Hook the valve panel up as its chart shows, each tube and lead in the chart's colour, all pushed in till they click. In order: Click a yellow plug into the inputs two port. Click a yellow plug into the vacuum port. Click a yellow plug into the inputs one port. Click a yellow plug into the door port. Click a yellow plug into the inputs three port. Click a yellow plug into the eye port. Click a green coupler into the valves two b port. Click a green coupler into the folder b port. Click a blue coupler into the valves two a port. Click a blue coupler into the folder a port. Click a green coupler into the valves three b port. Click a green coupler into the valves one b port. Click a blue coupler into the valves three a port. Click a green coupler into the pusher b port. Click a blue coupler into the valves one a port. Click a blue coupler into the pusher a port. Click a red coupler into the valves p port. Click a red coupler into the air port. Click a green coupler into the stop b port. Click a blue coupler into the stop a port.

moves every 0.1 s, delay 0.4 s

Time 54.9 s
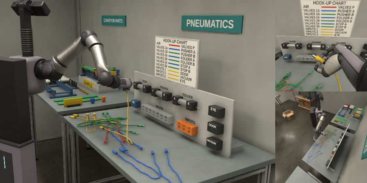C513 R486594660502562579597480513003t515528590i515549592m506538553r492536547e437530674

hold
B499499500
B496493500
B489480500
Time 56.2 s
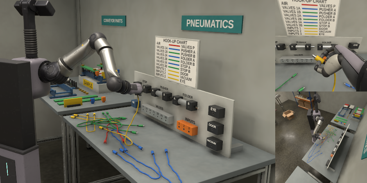C513 R503596634507561579598479508003t515528590i515549592m506538553r492536547e454531648

hold
hold
hold
hold
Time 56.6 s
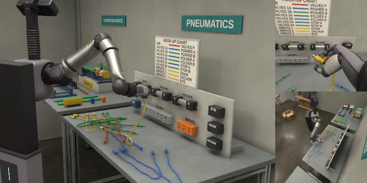C513 R507595627507561579597479508003t515528590i515549592m506538553r492536547e457531643

hold
hold
R501502502500502500500
R504507501499505499500
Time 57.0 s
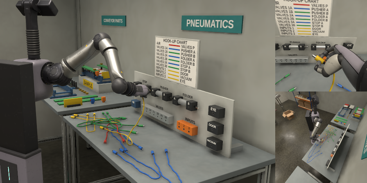C513 R507595627507561579597479508003t515528590i515549592m506538553r492536547e457531643

R507514501499510498500
R510519502498513498500
R513522503498516497500
R515524504497517497500
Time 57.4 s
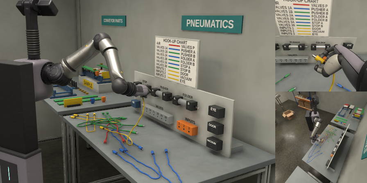C513 R507596628507561579598479507003t515528590i515549592m506538553r492536547e457531643

R515525504496518497500
R515526504495519498500
R515526504494519498500
R515526504494519498500
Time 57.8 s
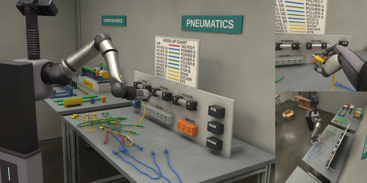C513 R511602628521562575597476493003t515528590i515549592m506538553r492536547e458532644

R516525504493519499500
R516526504493519500500
R516525504492519500500
R515526505492520501500
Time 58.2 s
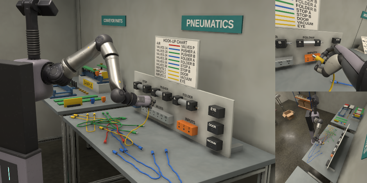C513 R518611629538565565592473473003t515528590i515549592m506538553r492536547e459533645

R515525505492520501500
R516525505492520502500
R517525504491520502500
R517525504491521503500
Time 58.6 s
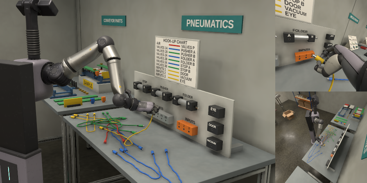C513 R524621629552570549584469456003t515528590i515549592m506538553r492536547e461536649

R517525505491521504500
R516525505491521505500
R517525505491521505500
R518525505491522505500
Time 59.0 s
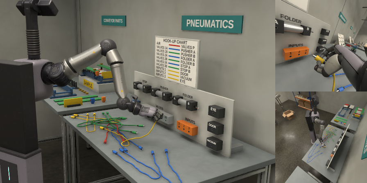C513 R530630630559575529573466440003t515528590i515548592m506538553r492536547e464542655

R521523508492521505500
R524522512493519505500e498544536
R526517517495515505500e501535517
R525512517497511504500e504525501
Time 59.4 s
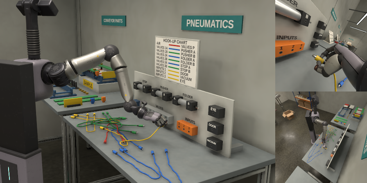C513 R536639631560580506558462428003t515528590i515548592m506538553r492536547e466552668

R520506513e505517495
R513502507
R507499504500501500500
hold
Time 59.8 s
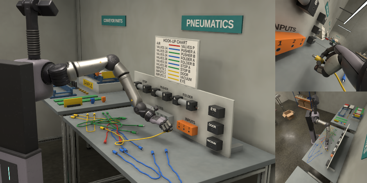C513 R545646634554583487544459420003t515528590i515548592m506538553r492536547e466565677

hold
hold
hold
R501499501
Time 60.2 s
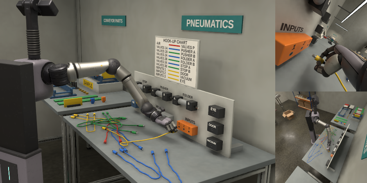C513 R550648637552584485542459419003t515528590i515548592m506538553r492536547e467567675

R503499502
R504499503
R505498503
R505498503
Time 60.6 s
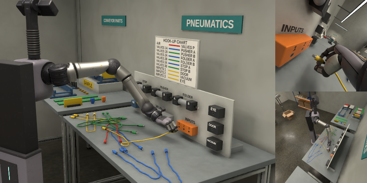C513 R550648637552584485542459419003t515528590i515548592m506538553r492536547e467567675

R505498503
R505498503
R505498503
R505498503
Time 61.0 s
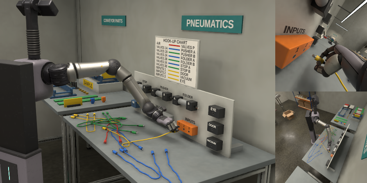C513 R552648638552584485542459419003t515528590i515548592m506538553r492536547e467568674

R505499503
R505499503500500500500
R505499503
R505498503
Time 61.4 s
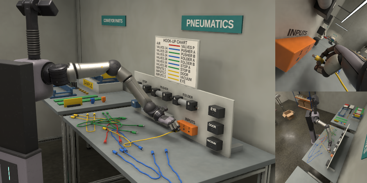C513 R554647639552584485542459419003t515528590i515548592m506538553r492536547e468569673

R504499503
R504499504
R504499503
R505498503
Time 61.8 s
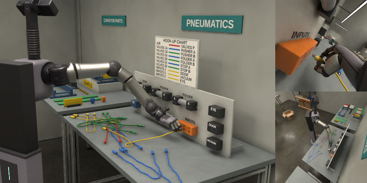C513 R556647640552584484542459419003t515528590i515548592m506538553r492536547e468570671

R504499503
R504498503
R503498502
R503499502
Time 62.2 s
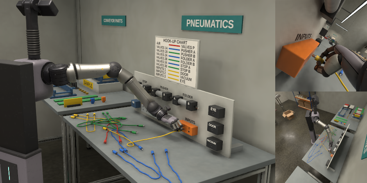C513 R558647641552584484542459419003t515528590i515548592m506538553r492536547e469571670

R502499502
hold
hold
R502499505
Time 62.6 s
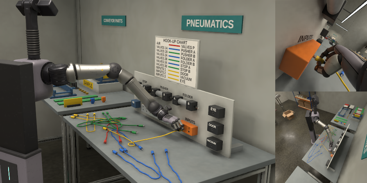C513 R559647642552584484542459419003t514528590i515548592m506538553r492536547e469572670

R504499508
R505500509
R506500510
R506500510
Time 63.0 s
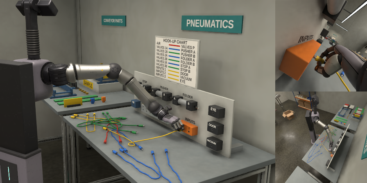C513 R559647642552584484542459419003t513528590i515548592m506538553r492536547e469573669

R507501511
R506501511
R505502511
hold
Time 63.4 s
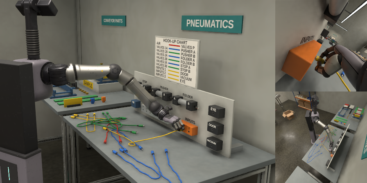C513 R560647642552584484541459419003t513528590i515549592m506538553r492536547e469574669

hold
hold
hold
R503501509t503512494i503486492
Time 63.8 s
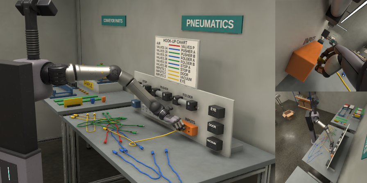C513 R561648643552584484541459418002t513529590i515549592m506538553r492536547e469575669

R502501508t500499500i500499500
R501501506t500498500i500501500
R500500503t500497500i500501500
R497500499t500495500i500501499
R495498497t500492502i500505499m500499502r500499502
R492497495t500493501i499507498m500499506r500499504
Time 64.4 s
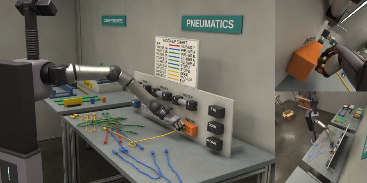C513 R561647644552584484541459418004t513528590i515552593m506538553r492536547e469575669

R490495494t501496500i499506498m500498506r500499505
R486492494i500502500m500500506r500499505
R482489495t501500500r500499504
R477484495500499500500m499500503r500499503e492474516
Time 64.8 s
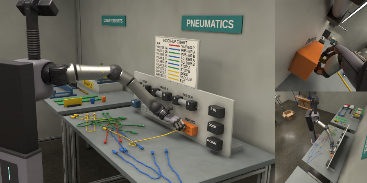C513 R561648644552584485542459419013t513522591i514556592m506537554r492535548e469573669

R472480496500498501500i500499500e488470521
R465478499500495501500m500500501r500500501e484468526
R459479504500493501500e480466526
R453485513501490501500e479466523
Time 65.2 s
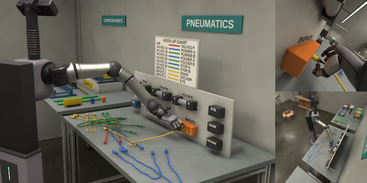C513 R556645642552584485542459419016t514520590i514560592m506537561r492534554e468567673

R449491521502487502500e480466515
R446496528502485502500e483466506
R445499532502483503500e484469502
R447500533502483503500e486473501
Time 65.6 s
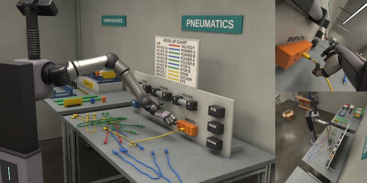C513 R544639642552584488548460422016t514520590i514559592m505536562r492534555e461555681

R450500532501484502500e487479501
R460500526501487502500e490485501
R471501519501491501500
R484500510501495501500
